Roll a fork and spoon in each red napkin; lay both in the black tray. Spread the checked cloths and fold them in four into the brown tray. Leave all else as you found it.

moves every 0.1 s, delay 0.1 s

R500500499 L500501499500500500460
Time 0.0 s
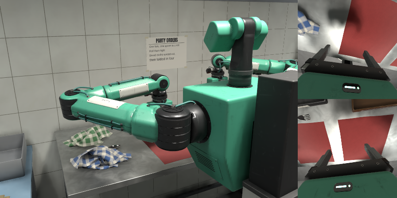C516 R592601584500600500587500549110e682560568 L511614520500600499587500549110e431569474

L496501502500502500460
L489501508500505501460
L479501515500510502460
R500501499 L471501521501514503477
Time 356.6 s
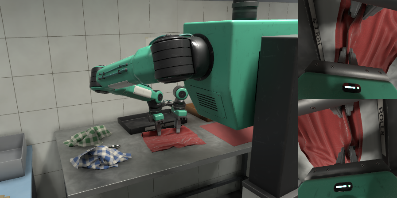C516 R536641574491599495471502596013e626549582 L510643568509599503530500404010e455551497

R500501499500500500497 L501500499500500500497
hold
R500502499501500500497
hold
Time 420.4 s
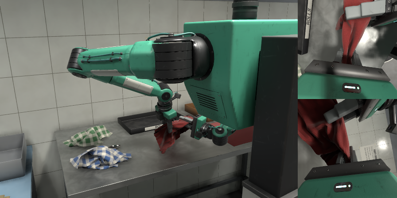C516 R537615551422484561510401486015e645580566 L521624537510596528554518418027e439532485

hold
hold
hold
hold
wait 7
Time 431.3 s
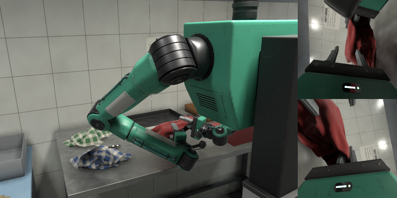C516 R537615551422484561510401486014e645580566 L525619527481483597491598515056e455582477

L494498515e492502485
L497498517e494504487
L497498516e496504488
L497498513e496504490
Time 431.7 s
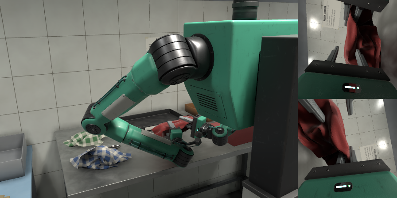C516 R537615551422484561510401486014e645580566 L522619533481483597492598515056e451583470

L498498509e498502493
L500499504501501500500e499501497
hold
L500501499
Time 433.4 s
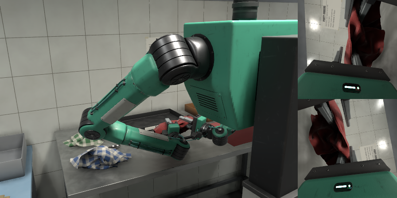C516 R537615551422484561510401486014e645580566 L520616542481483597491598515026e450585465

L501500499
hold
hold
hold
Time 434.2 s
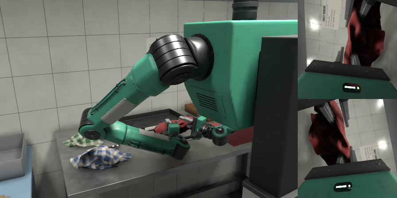C516 R537615551422483561510401486015e645580566 L520616542481483597491598515022e450585465

R501501499501500499500
L500500499501500500495
hold
L501500499500500500496
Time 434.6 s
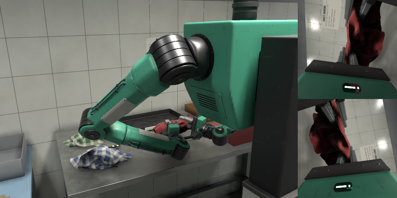C516 R537615551422483561510402486015e645580566 L520616542481483597492598516014e450586465

hold
L501500499500500500497
hold
L500500500500500500497
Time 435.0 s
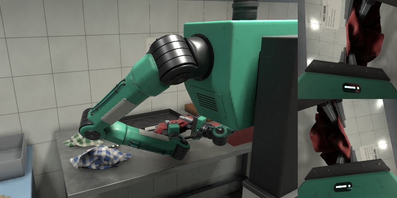C516 R537615551422483561510402486015e645580566 L520616542481483597492598516007e450586465

hold
R500501499
hold
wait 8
R500503499494500495500 L501502499493500497500
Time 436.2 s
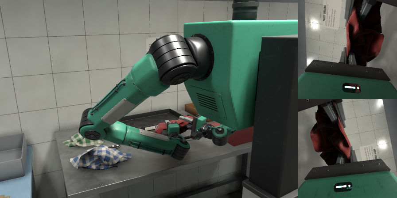C516 R537615551423483561511402486015e645580566 L520616542481483597492598516006e450586465

R500504499487500491500 L501503499486500493500
R500504499485500489500e506488506 L501503498483500492500e491491497
R500504499485500489500e504487508 L501503498483500491500
R500504499484500489500e504486508 L501503499484501491500
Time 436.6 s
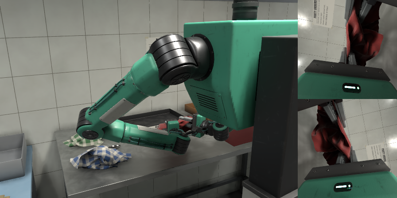C516 R537616551422500562502400502015e647578568 L520617542480501598501600499006e447584463

R501504498484499489500 L502504498484501491500
R501504498484499489500 L502503498483500491500
R501504498485500489500 L502503497483500491500
R501504498485500489500 L502503497484501491500e492487503
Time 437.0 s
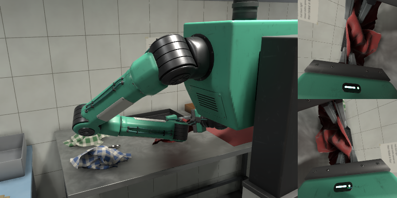C516 R537617551424526559488404527015e650572570 L520619541482528594515596475006e444580463

R501505497485499489500 L501504497484501492500
R501504497484499489500e496479511 L501503498484501492500
R501504497484499489500e495478511 L502503497483501491505
R502503497484499489500e495476511 L502502496483501491500
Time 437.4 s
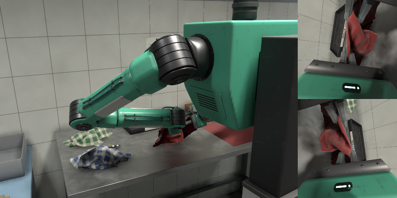C516 R538618551428547551476414546015e649565574 L520620541487549586526586455006e441575464

R502504496484499489500 L503503496483501491500
R502504496484499490500 L502503496484501491500
R502503496484499490500 L502502496484501491500
R502502497484499489500 L502502496483501491500
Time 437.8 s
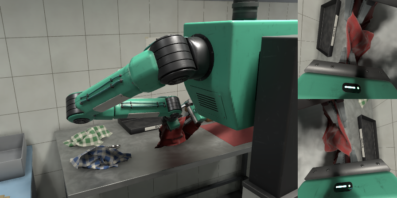C516 R538620550437570534464435567015e648557578 L521621539497572569538565434006e438569465

R503502496484499489500 L502502496483501491500
R503502496484499489500 L502502496483501491500
R503503496484499490500e491476507 L502502495483501491500
R503502495484499490500 L502501495483501491500
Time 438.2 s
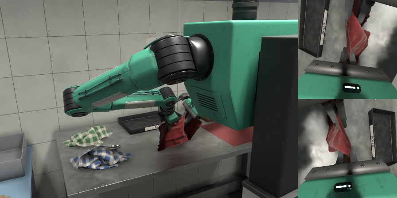C516 R539620549449584515457459581015e646548581 L522621538508586550546541421006e436564467

R503501496484499489500 L502501495484501491500
R503501495484499489500 L502501495484501491500
R504501495484499490500 L502501495483501491500
R504501495483499490500 L503500495483502491500
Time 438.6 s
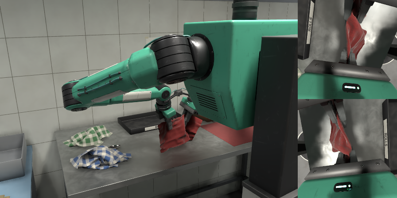C516 R539621547461592493453487587015e642539583 L523622537520594527550514414006e435559469

R503500495483498490500 L503500495483501491500
R503500495483498490500 L502500495483501490500
R503499495484499491500 L502499494484501490500
R503499495484499491500 L502499495484501490500e504501507
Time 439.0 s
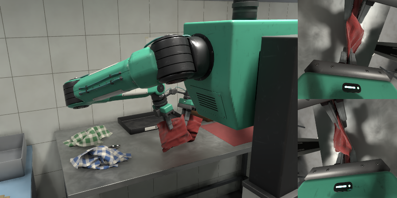C516 R540621546473592473453512587015e638538584 L524621535532595506550489414006e436559472

R503498495483499491500 L502499495484501491500
R503498495483499491500e489510499 L502499495483502491500
R503498495483499491500e487509499 L502499495483502490500
R502498496484499491500 L502498496484501490500
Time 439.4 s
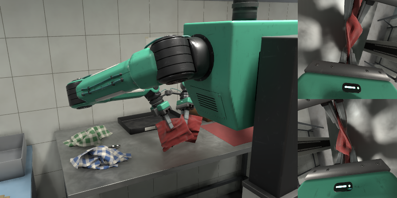C516 R541620544486584448457543580015e635542584 L525620533546586480546458422006e439560475

R502498496484498491500 L501498496485501490500
R502497496483499491500 L502498496484501490500
R503497496483499491500 L502498496484501490500
R502497497484499491500 L502497497484501490500
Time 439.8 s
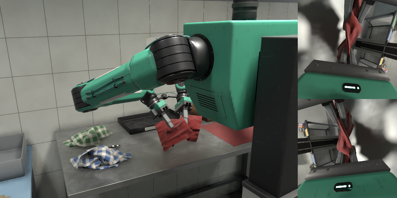C516 R542619543497570428465566566015e630547583 L525619532558571461538434435006e443564477

R502497497484499491500 L502497496484501491500
R502497496483499491500e485512496 L501497497484500491500
R502497497483499491500 L501496497484500490500
R501497497484499491500 L501496497484501490500
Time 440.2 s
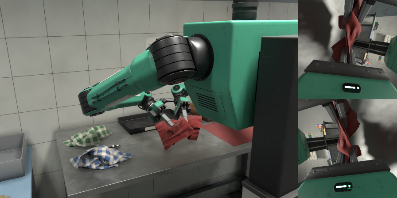C516 R543617542506550413476585547015e624553581 L526617531566551445527415454006e448569480

R502496497483499491500 L501496498484501490500
R502496498483500491500 L501496498484501490500e515510508
R501497498484500492500 L501497498485500490500e513509507
R501498499490499496500 L500498498491500494500
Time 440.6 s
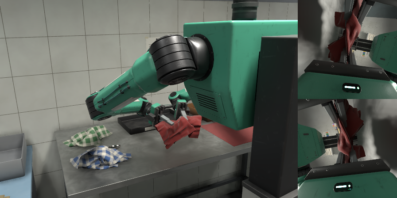C516 R543616541511526404489596524015e618560579 L526615531572526436514404477006e454574483

L500500498
hold
hold
hold
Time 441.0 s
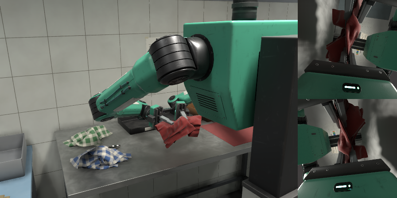C516 R543615541513517402493598516015e616563577 L526615530573517434510402485006e456576484

R500500499
hold
hold
hold
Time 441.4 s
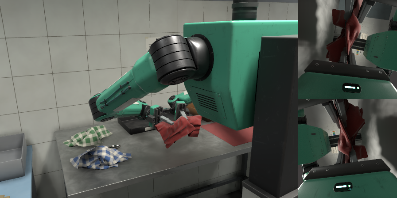C516 R543615541512517402493598516015e616563577 L526615530573517434510402485006e456576484

hold
hold
hold
hold
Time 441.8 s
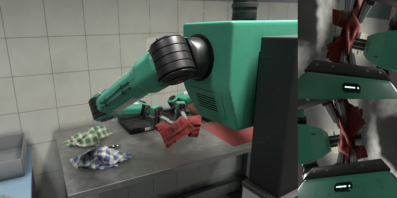C516 R543615541512517402493598516015e616563577 L526615530573517434510402485006e456576484

R499502501506500504500 L499502501507501503500
R498504504512500508500 L498504504514501506500
R498504505514500510500e508483507 L497504505516501508500
R497504505515500510500 L497504505516501508500
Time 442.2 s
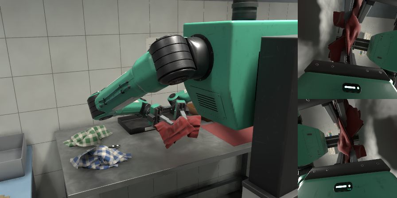C516 R543616542511526404488596525015e618560579 L526616531572527436515404476006e454574484

R497504505515500510500 L497504505516501508500
R497504505515500510500 L497505505516501508500
R497503505515500510500 L497504505516501508500
R497503506515500510500 L496504506516501508500e489487495
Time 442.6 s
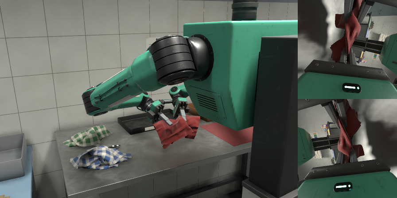C516 R541618544506549413476585546015e622554581 L524618534566550444526415455006e449569483

R496503505514500509500 L496504506516501507500e490487496
R497503506515500509500 L496504506516501507500
R497503506515500510500e510487503 L496504506516501508500
R497504506515499509500e509486503 L497503506516501508500
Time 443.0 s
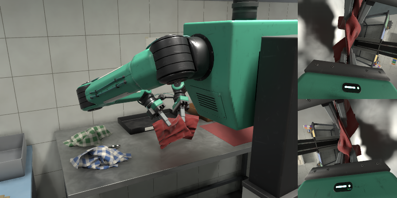C516 R540619547499566425468571563015e627548583 L523619537559567456534429438006e445564481

R497503506515499509500e508486503 L496503506516501508500
R497503506515500509500 L496503506516501508500
R497503507515500509500 L496503506516501508500
R497502507515499509500 L496503507516501508500
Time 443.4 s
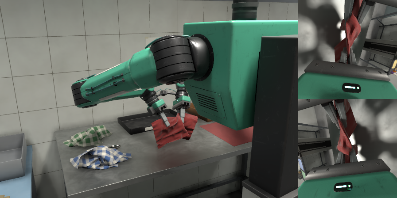C516 R538620550489581442461550577015e631542584 L521620540549583473542451424006e441560478

R497502507515499509500 L495502507515501508500
R496502507515499509500 L495502507515501508500e493491495
R496502507516500509500 L495502507516502508500
R497502507516500509500e504489501 L496502507516502508500
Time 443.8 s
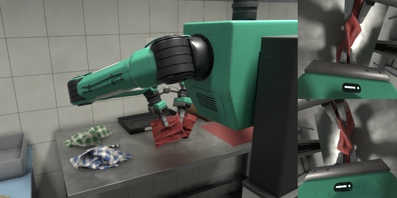C516 R536621554476591465456522587015e634538584 L519621544536593496547478414006e438557476

R497502507515499508500 L496502507516501508500
R497501507515499508500 L496501507516501507500
R497501507516499509500 L495500507516502508500
R497501507516499509500 L495501506515502508500
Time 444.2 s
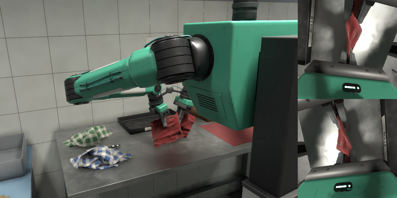C516 R534621557465593487456496590015e636534585 L517622548525595519547505412006e436555474

R497501507516499508500 L496501507515501508500
R497500507516500508500 L496500507516501508500
R496500507516500508500 L496500507516501508500e499505494
R496500507516499508500 L496500507515501508500e499506494
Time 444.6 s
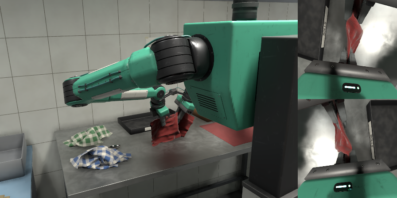C516 R532621560455589506458473586015e639538584 L515622551515591538545528415006e436557471

R496500507516499508500 L496500507516502508500e500507494
R496499506516499508500 L496500507516502509500e501511493
R496499506516499508500 L496498507516501508500e502513492
R497499506516499508500 L496498506515501508500
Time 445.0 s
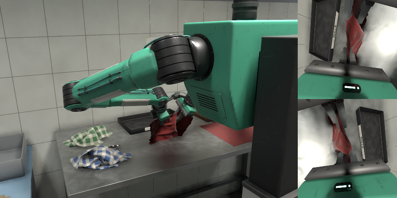C516 R531620563445580526463449578015e641546582 L513622554505581558539552424006e436561469

R498499503510500505500 L498499503510501505500
hold
R500500499501499500500
hold
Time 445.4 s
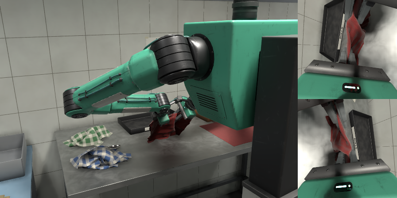C516 R529620566439569540469433568015e642551581 L512621556499570571534567434006e437565466

hold
hold
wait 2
R504506493 L504506494
R508512488 L507512488
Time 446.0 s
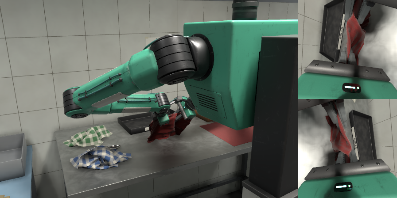C516 R529620565439568540469433567015e642551581 L512621556499570571534567434006e437565466

R509515484 L509515484
R509515484e501509497 L509515484
R509515485 L509515485
R509515485 L508515485
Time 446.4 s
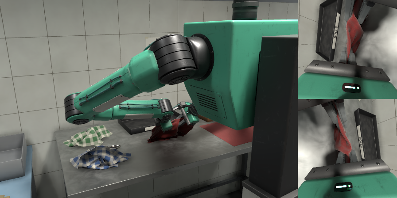C516 R532625560439569540469433567015e643556579 L515627551499570571534567434006e438570464

R509515485 L508515485
R509514485 L508514485e503508497
R509514485 L508514485
R509515485 L509515485
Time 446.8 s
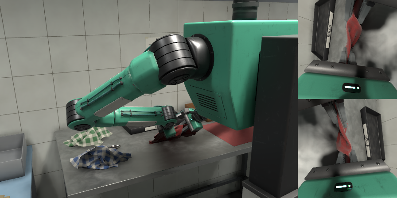C516 R536631554439569540469433567015e644562577 L519633545499570571534567434006e440575461

R509515485 L509515485
R508514486e501508496 L508513486
R505509491 L505508491
hold
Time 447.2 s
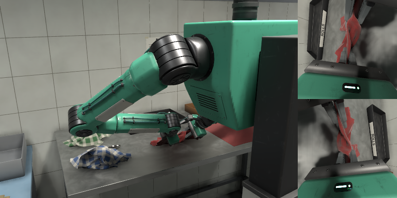C516 R539638548439568540469433567015e645567574 L522639539499570571534567434006e442580458

R501501499 L500501499
hold
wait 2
R501500499500499500519 L500500499500501501520
hold
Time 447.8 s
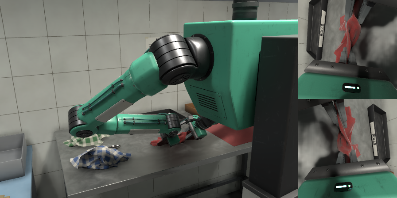C516 R540638547439569540469433567015e644568574 L522640538499570571534567434006e442580458

hold
R500499499 L501500499
R502498498 L501498497
R505496496 L501496494
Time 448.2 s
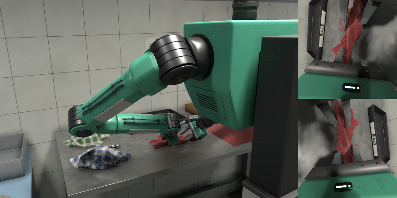C516 R540638547439569539468433567034e645567574 L522639538499570571533568434026e442580458

R508496495 L500495491
R509495494 L500495489
R509495493 L501495488
R510494493 L501494488
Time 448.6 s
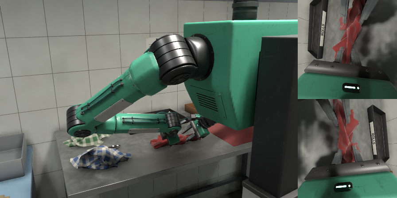C516 R542636546439569539468433567034e647567574 L522638535499570571533568434026e441579456

R511492493 L501492487
R511491493 L500491487
R512489492 L500489486e495494496
R512487492 L500486486
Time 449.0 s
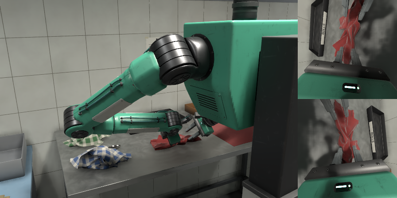C516 R547633543439569539468433567034e651566573 L522634529499570571533568434026e439579454

R511484493e506491502 L501483487
R510483494 L501483489
R506489496 L500489493
hold
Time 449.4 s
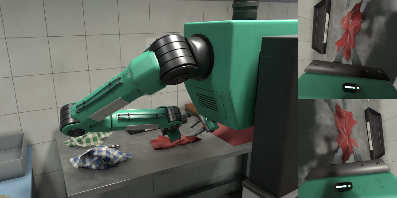C516 R552626540439569539468433567034e655562573 L522627524499570571533567434026e437576452

R500500499
hold
R500501500500500499495
R499502503499499497500 L498501502497499499500
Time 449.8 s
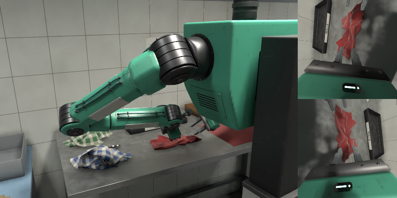C516 R552624539439569539468433567034e655562574 L522626524499570571533567434026e436576452

R497502506497498494500 L495501505493499499500
R495502510494498490497 L492502508489499499500
R493502514493497488500 L489502510487498498500
R493502515492496487500 L488501511486498498500
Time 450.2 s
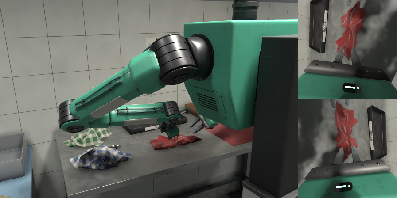C516 R551625542444576534461440570026e652557576 L520626526499577564534561428026e436573455

R494502515492496486500 L488501510485498498500
R494502515492496486500 L488501510485498498500
R494502515492497486500e478470511 L488501510485498498500
R494503515492497486500 L488502511485498498500e499482517
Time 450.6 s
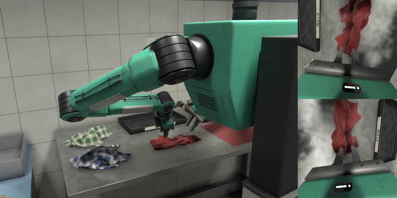C516 R548626549459589521447458573026e645546581 L515626531500589546539542418026e434566461

R493505515492496486500 L488504512485499498500
R491509517493495486500 L487509514485499499500
R490513517495495486500 L487515516485499500500
R490516518496494485500 L487518517485500501500
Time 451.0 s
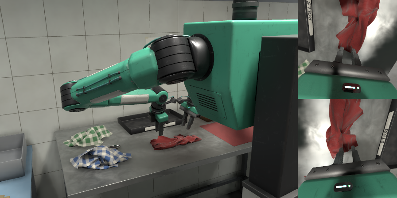C516 R545627556475596510437476574026e634536585 L510627536502596528541525412026e435560468

R490516517496494486500 L487518516486500501500
R492514514496495489500 L489515513489500501500
R494510509497497492500 L493510509492500501500
R498505504499498496500 L497505504496500501500
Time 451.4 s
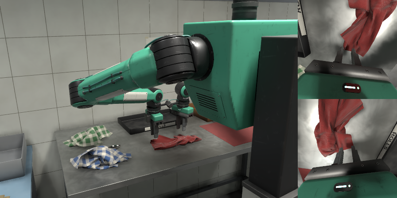C516 R540634564496600501427497568026e621536585 L504635544501600505541504409026e440560477

L499502500499500500500
hold
hold
R500503500 L500503500500501500500
